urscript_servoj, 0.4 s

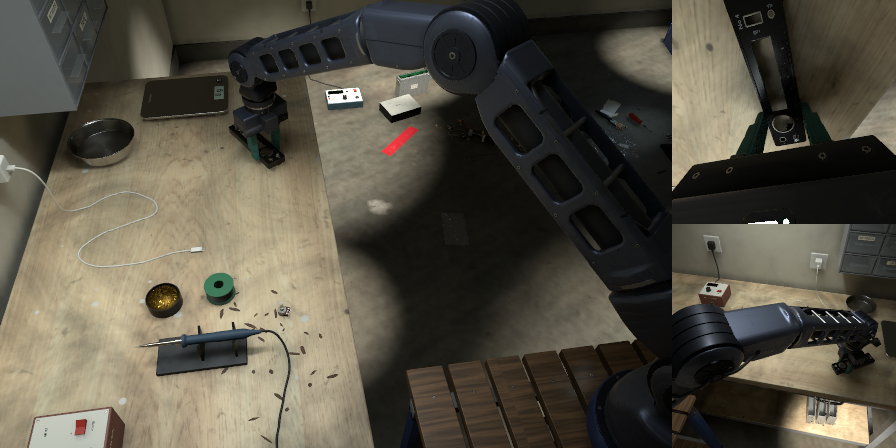R joints -33 54 10 65 -10 62 13, 864 489 24, 0 0 -100, 51 -86 0, 46. Camera -109 461 823, 67 -9 -74, -14 -99 0
servoj([-0.5731, 0.9510, 0.1813, 1.1337, -0.1694, 1.0752, 0.2239])
rq_move(148)

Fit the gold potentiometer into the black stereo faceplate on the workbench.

servoj([-0.5734, 0.9564, 0.1804, 1.1360, -0.1701, 1.0669, 0.2242])
rq_move(174)
